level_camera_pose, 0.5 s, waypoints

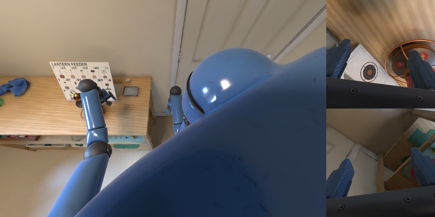R 82 782 457, 0 100 0, -68 0 -73, 94. L -377 623 407, -4 98 21, -72 11 -68, 94. Base. Camera 1608, 0 86 51, 100 0 0
R521696364500600500432500427094 L406656352496598521428511432094 B500500500

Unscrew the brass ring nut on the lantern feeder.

R521700364 L406660352
